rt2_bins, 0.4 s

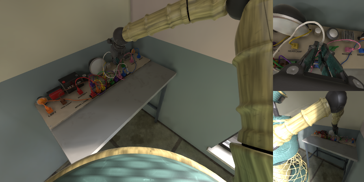R 822 174 130, 40 32 -86, 63 -78 0, 11. Base. Camera 130 2 566, 68 2 -74, 3 -100 0

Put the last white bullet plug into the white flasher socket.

0 130 129 112 134 120 132 255 128 128 128
